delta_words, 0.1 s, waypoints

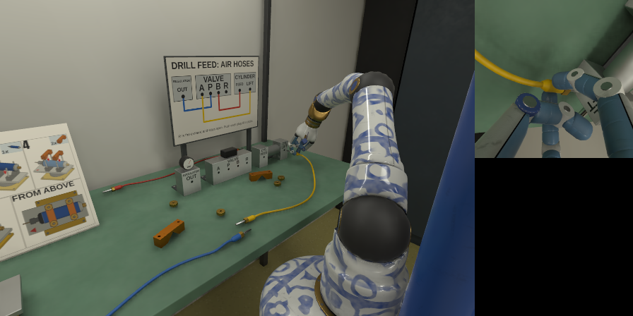R 249 378 1025, -27 91 32, -58 -42 70, 18, tips 0 28 102, 11 0 142, -12 1 142. Base. Camera 1277, 0 36 93, 100 1 0

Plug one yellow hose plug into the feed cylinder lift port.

R left 6 down 1 away 2 tipaway 0 close 3t500500500i480498488m520498488 B500500499
